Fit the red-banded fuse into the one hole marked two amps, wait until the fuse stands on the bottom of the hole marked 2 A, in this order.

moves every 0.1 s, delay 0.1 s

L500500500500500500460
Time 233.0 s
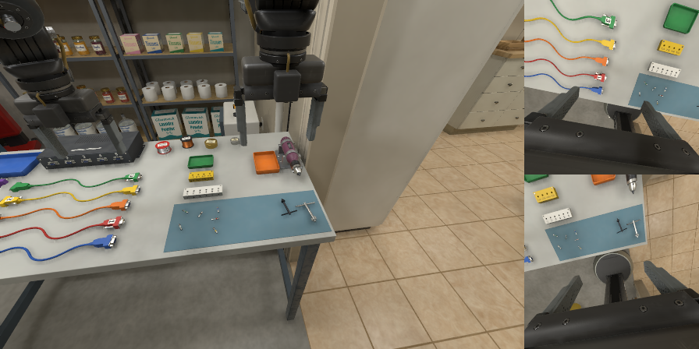C542 R507551329500600500599500514110e565485306 L407568342500600500599500514110e393491279

L504501500501502500460
L511504499502506500460
L519507499504511500460
L526509498506516500460e491506499
L528510498507518500466e489508500
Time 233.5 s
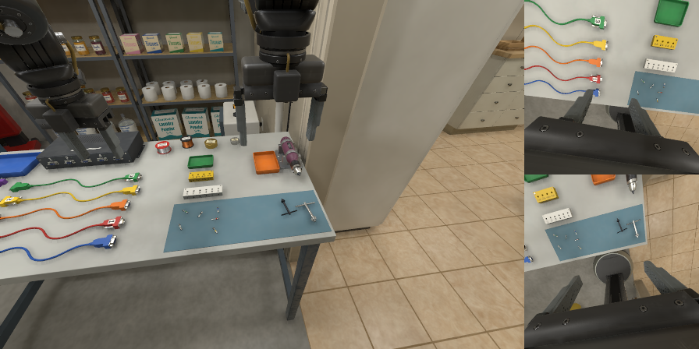C542 R507551329500600500599500515110e565485306 L413570341500600504600500503057e392492279

L529511499507518499500
L529511499507518499500
L529512498507518498500
L528513498507518497500
L527513498507518497500
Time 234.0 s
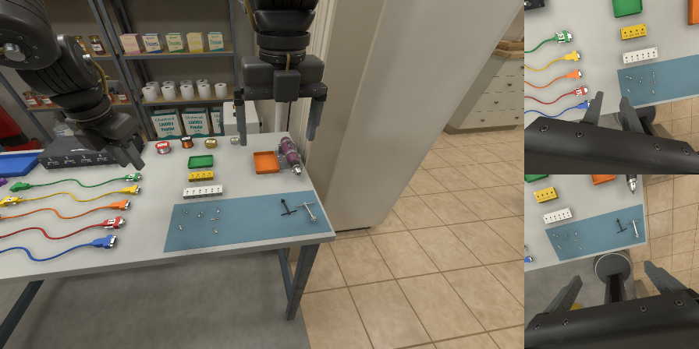C542 R506551329500600500599500515110e564485306 L428576341505599516595500470030e388495280

L526513498507518497500
L526514498506518496500
L526514498506518496500e496508504
L526515497506518496500
L525514497506518495500
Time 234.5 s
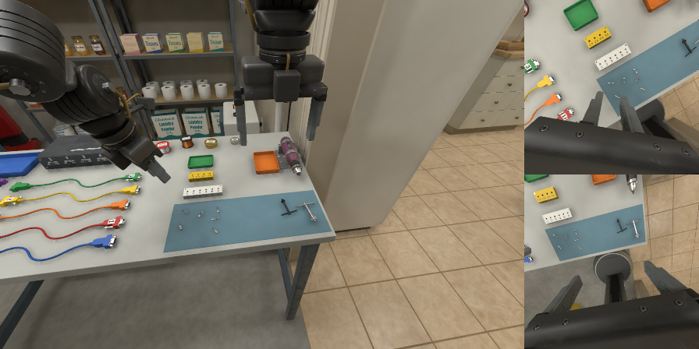C542 R507551329500600500599500515110e565484306 L442584340517596524581500441030e385500282

L524515497505518494500
L523516498505518494500
R500500500 L523517498505518494500
L523517498504518494500
L522517498504518494500
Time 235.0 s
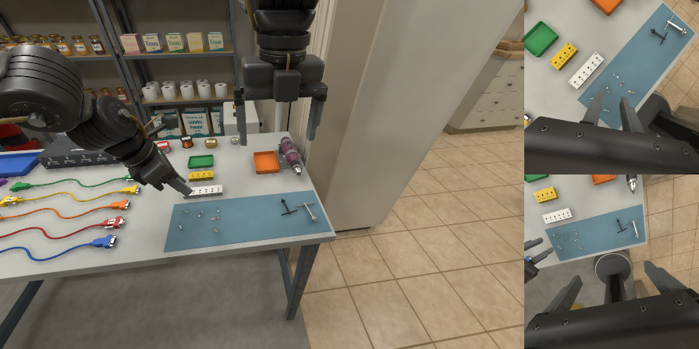C542 R507551329500600500599500515110e565484306 L454592339535591524557500418030e382508286

L521517497503518494500e498518510
L520517497503517493500e499518510
L518516498502516493500
L515514498502513495500
L511510499501509496500
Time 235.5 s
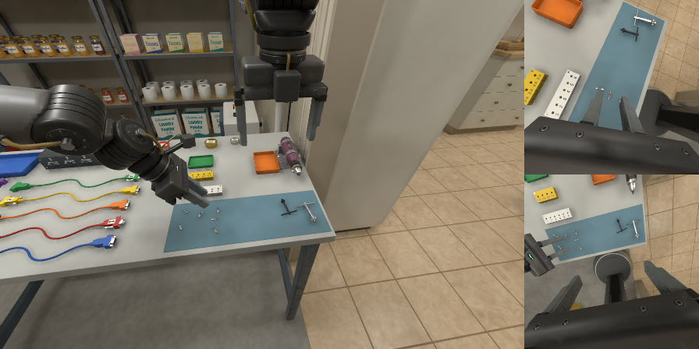C542 R507551329500600500599500514110e565485306 L465601337551585515530500404030e381518292

L508506499501506497500
L504503499500504499500
L502502499500502499500
hold
hold
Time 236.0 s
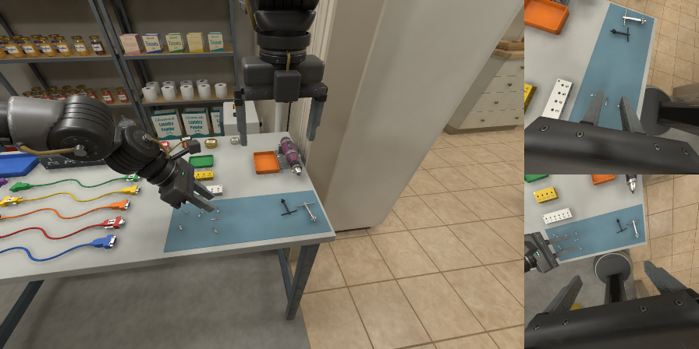C542 R507551329500600500599500514110e565485306 L467604337555583512521500402030e382522294

hold
L499510500501500495487
L498521501503499489500
L497528501503499485500
L497528502504499483500
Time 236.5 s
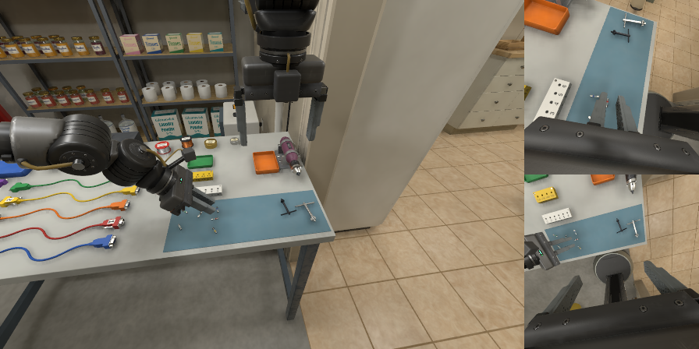C542 R507551329500600500599500514110e564485306 L467609338563577514522500402017e377529294

L498522501503499486500
L499514500502499492500e490521495
L500506500
L501503500501500499500
L500501500500500499500
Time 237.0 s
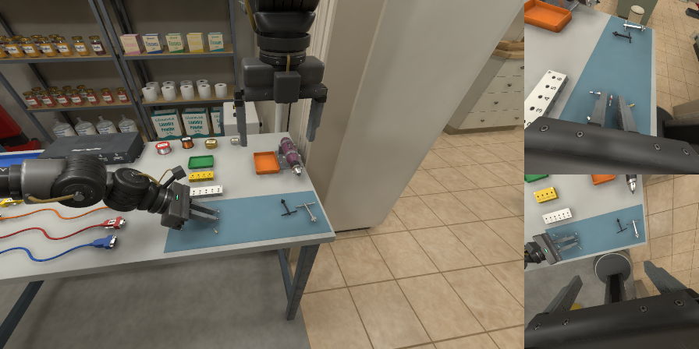C542 R507552329500600500599500514110e565485306 L466618338574565518523500403017e370545291

hold
hold
hold
hold
hold
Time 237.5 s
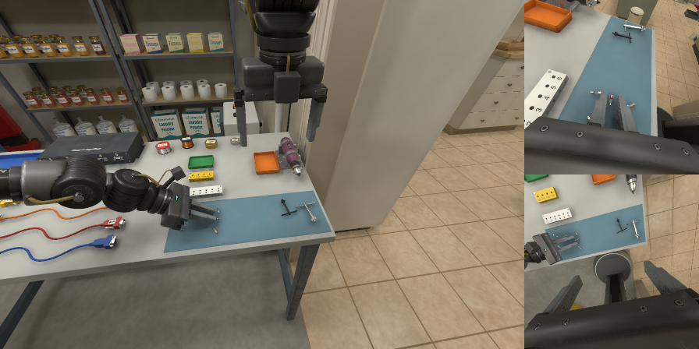C542 R507552329500600500599500514110e565485306 L466618338575564518523500403017e369545291

hold
L501501499
L501503499
L501504499
L500505500
L500505500
